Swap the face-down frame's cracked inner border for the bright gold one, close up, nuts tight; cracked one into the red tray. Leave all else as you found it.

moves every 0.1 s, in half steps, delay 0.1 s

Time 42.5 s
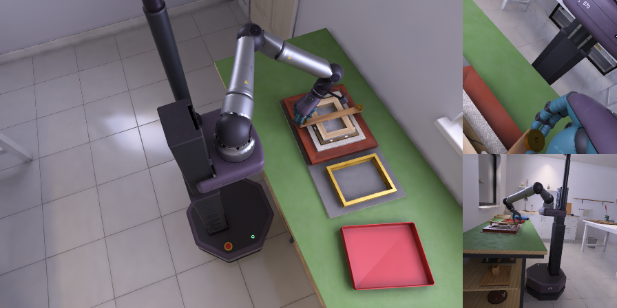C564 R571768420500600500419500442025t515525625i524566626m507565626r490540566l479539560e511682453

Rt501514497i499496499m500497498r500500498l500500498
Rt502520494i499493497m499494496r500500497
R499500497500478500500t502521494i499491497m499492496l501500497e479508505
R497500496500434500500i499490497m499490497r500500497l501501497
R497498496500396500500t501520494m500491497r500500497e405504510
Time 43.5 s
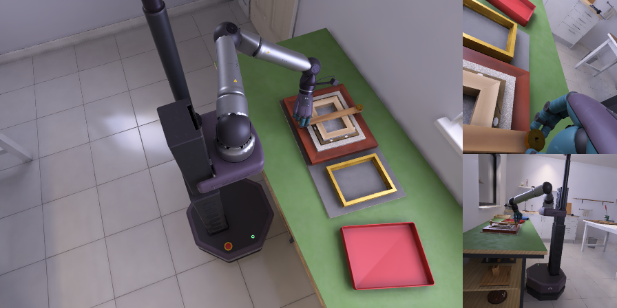C564 R570768420499600501504501400021t515528624i524565625m506564625r490540559l479540554e483680452

R499498497499364497500i498490497l500501498
R501498498499366497500
R499500497499370497500r499501499
R500500496498378499500
R500500496498384499500e673330406
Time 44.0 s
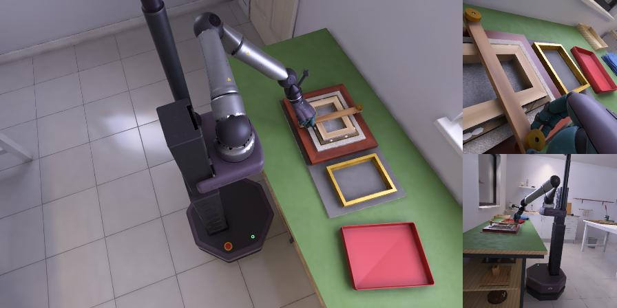C564 R570768420499600500586501449021t515528624i524565625m506564625r490541557l478541552e484654443

R499498497501386498500r500501499l500501499e696360391
R500498500503386499500
R499498502504386500500
R499498502506386501500t498520494m500494498
R497498501506384501500e634480400
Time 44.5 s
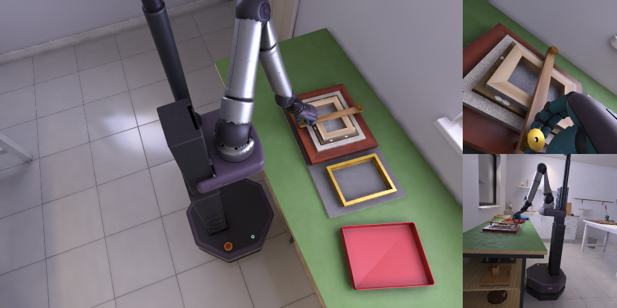C564 R571768420500600498595501531021t517528625i524565625m506563625r490542556l478542551e522633421

R497498501504382502500
R497498501504382502500e592500421
R497498501504382502500t502520494m500492497r500501500
R498498499504380502500e563516460
R499498497502374501500
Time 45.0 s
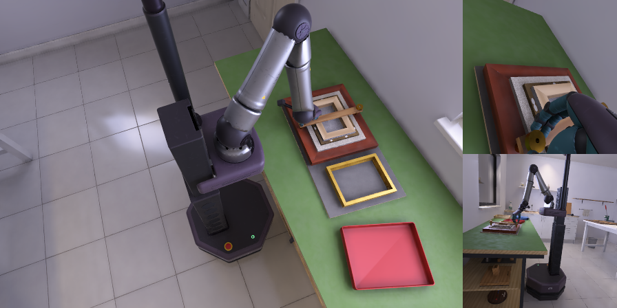C564 R571768421501600499538500593021t513527624i524564625m506564625r490543556l478542551e541633405

R499498497501370503500
R499498497499366502500
R497498496499366502500t504521494i499492498
R496498498499366502500
R497498496499370502500
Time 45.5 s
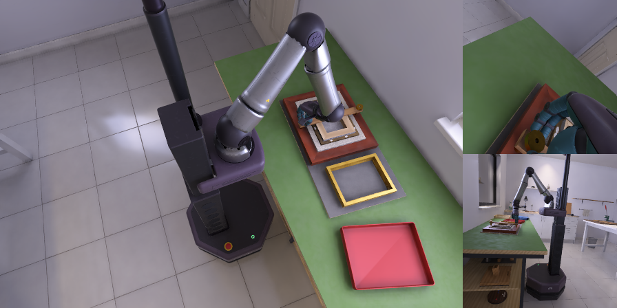C564 R571768421501600500444500583022t514527625i524564625m506563625r490543556l478542551e547640408

R497500496499406502500
R499500497499448502500
hold
hold
hold
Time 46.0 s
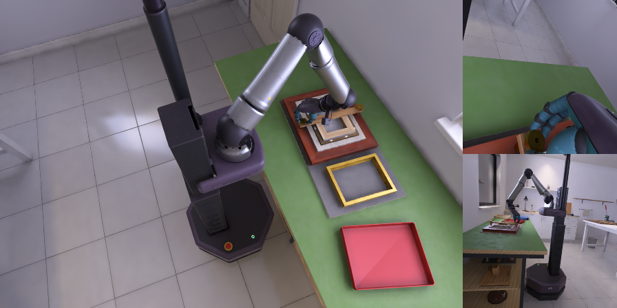C564 R571768421500600500410500544021t515527625i524564625m506563625r490543556l478542551e548644413

R497498496500508500500t502517495i498493498m500494498
R497498496500522500500t501507498i499497499m500498499
R497498496500560500500t500499500i500501500m500501500
R499500497500598500500t501497500i501503500m500503500
R499498497500626500500t501496500i500505500m500505500
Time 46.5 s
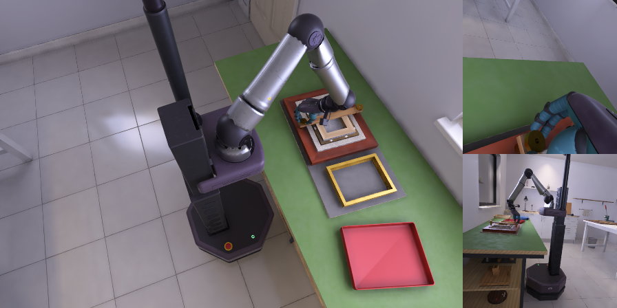C564 R570768421500600500421500562025t514525625i524565625m506564625r490543556l478542551e548642410

R500498496500638500500t501495500i500507500m500507500r500500503l500499501
R500498496501640498500t501497500r500497506l501498505
R500498496501640498500t501499500i500502500r500499504l500498504e468462479
R501498494500634500500t500501500r500498506l501498504
R499498493500626500500r500499505l501499504e446480531
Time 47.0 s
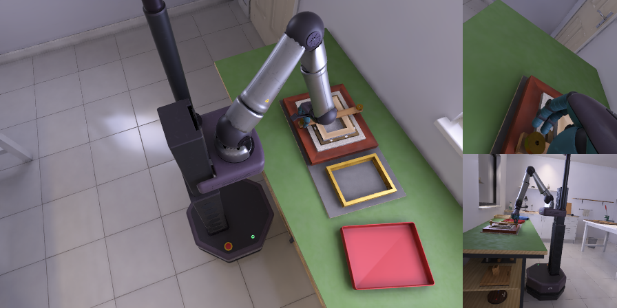C564 R570768421500600500509500600036t515520625i524572625m506572625r490541561l478540555e542634404

R497500492500622500500r500498503l501500504e430492559
R497498492498620499500r500500502
R499498493498618499500e400502582
R499498493498618499500l500500501
R499500493498618499500
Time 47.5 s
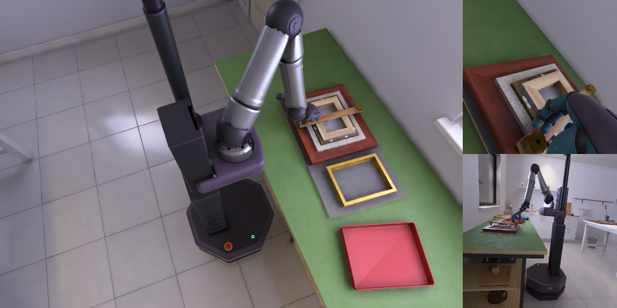C564 R571768421499600500583500556035t515521625i524572625m506572625r490540566l479539559e525633418

R498498495498620499500
R495498497499618497500
R493498501501620498500
R494498508504622497500e291660607
R496494512504626497500e339674584
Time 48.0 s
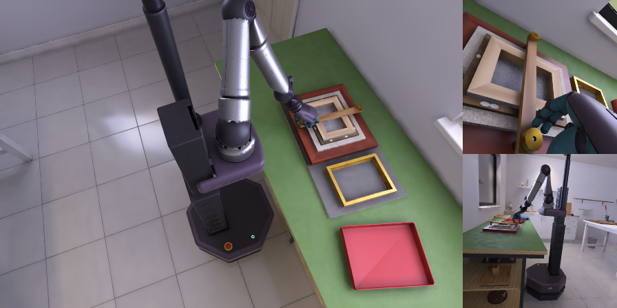C564 R571769419499600499596501471035t515521625i524572625m506572625r490540566l479539560e488650441

R501494507499632497500e409662564
R501494503498636499500
R500496500498640499500
R498498499498642499500
R499498497499642502500e607556527
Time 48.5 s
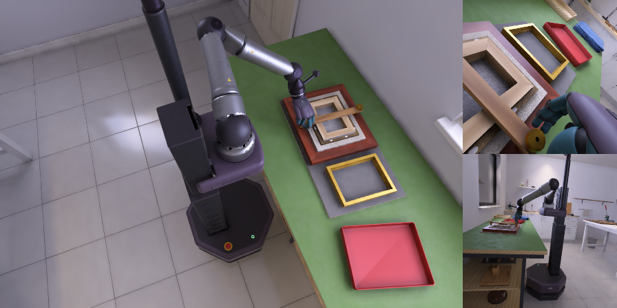C564 R570768420500600501529501404035t515521625i524572625m506572625r490540566l479539560e483677452

R499498497499628502500
R501498498499586502500
hold
hold
R496498498
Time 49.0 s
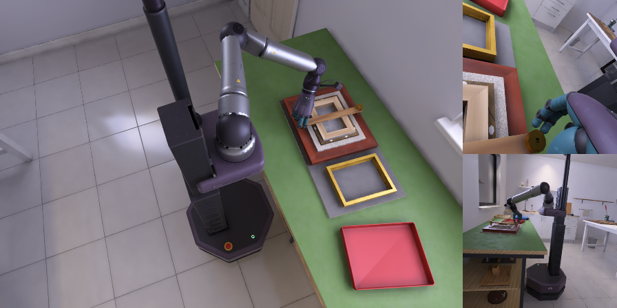C564 R571768420501600500462500407035t515521625i524572625m506572625r490540566l479539560e497682454

hold
Rt500504500i499498500m500498500
R499498497t500506500i499495500m500495500
Rt500506500i500495500
Rt500506500i500495500m500495500
Rt500501500i500495500m500495500
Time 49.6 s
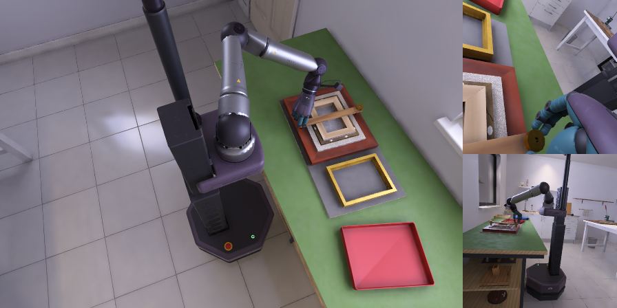C564 R570768420500600500461500408026t515526625i524567625m506567625r490540566l479539560e497681454

Ri500499500m500495500
Rt501505498i500498499m500499499
Rt501514496i499496498m500497498r500500498l500500499
Rt502518495i499493498m500495497r500500497l501500497
R499498497500470500500t501516496
R499498497500428500500t502514497r500500497l501501497
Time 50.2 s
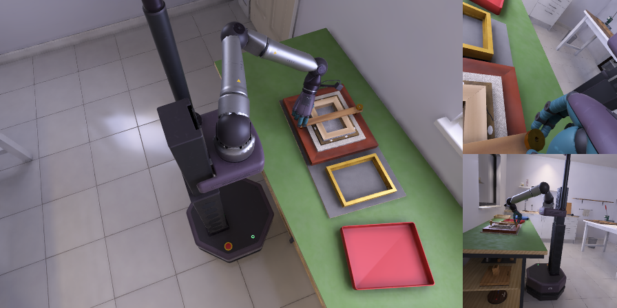C564 R571768421500600500465500406022t514528624i524566625m506565625r490540563l479539557e496681454

R499498497500392500500r500500497
R499498497500376500500l500500498e395468481
R499498497500372500500t502515496i499492498r500500497l500500498
R501498498501370498500t502516496i499491498m500494498l500500498
R501498498501370498500t502518495i499490498m500493498r500501497l500501498
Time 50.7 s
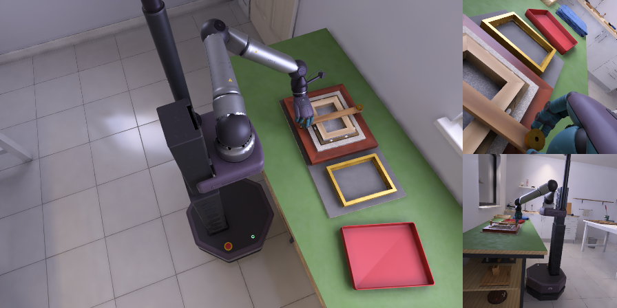C564 R570768420499600501549501413022t515528624i524566625m506565625r490540559l479540554e478672449

R501498498501370498500t502519494i498490497m500492497l500501498
R502500496499374497500r500501498l500501498
R502500496499380497500i498489497
R501498498499384497500r499501499l500501499
R500496500501386498500e690398390
